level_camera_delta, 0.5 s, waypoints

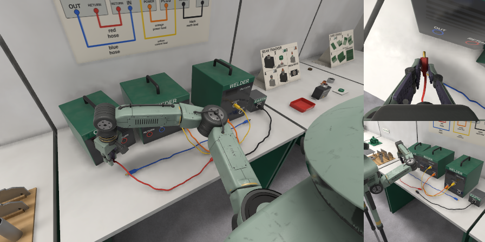R -294 594 481, -21 97 11, 49 0 87, 17. Base. Camera 1552, 0 63 77, 100 0 0

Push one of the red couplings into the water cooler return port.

R559531588500531499483 B500499500
